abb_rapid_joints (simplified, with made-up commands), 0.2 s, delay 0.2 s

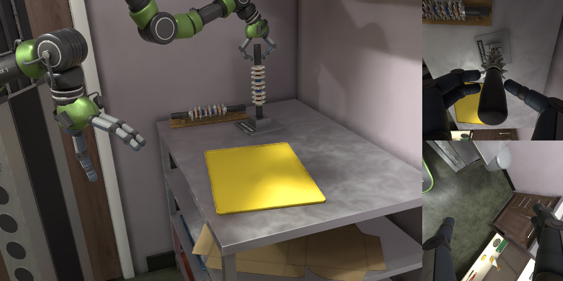R joints 4 -35 141 0 -110 1, 304 -238 1080, 57 -6 -82, 82 -7 57, 126, tips 0 -75 146, 12 74 147, -12 74 147. L joints 50 25 80 20 -71 148, 486 651 1076, -2 -1 -100, 95 33 -2, 34, tips 0 25 128, 12 -25 130, -12 -25 130. Torso joints 835. Base. Camera 699 -939 1435, -24 89 -39, 97 22 -7
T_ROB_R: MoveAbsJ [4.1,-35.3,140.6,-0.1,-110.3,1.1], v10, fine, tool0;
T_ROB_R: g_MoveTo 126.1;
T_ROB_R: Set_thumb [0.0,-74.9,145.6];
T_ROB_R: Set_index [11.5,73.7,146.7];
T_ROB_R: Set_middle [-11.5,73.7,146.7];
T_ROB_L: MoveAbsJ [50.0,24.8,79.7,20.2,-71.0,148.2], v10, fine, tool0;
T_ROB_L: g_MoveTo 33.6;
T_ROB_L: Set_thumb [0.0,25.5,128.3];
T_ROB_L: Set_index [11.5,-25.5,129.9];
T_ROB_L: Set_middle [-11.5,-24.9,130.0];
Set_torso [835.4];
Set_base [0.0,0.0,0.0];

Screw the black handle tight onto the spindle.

T_ROB_R: MoveAbsJ [4.1,-35.3,140.6,-0.1,-110.3,1.2], v10, fine, tool0;
T_ROB_R: Set_index [11.5,73.6,146.8];
T_ROB_R: Set_middle [-11.5,73.6,146.8];
T_ROB_L: MoveAbsJ [50.1,24.4,79.9,21.2,-70.2,146.9], v20, fine, tool0;
T_ROB_L: g_MoveTo 6.4;
T_ROB_L: Set_thumb [0.0,15.2,126.3];
T_ROB_L: Set_index [11.5,-16.8,128.6];
T_ROB_L: Set_middle [-11.5,-16.3,128.8];
Set_base [-0.1,-0.1,0.0];
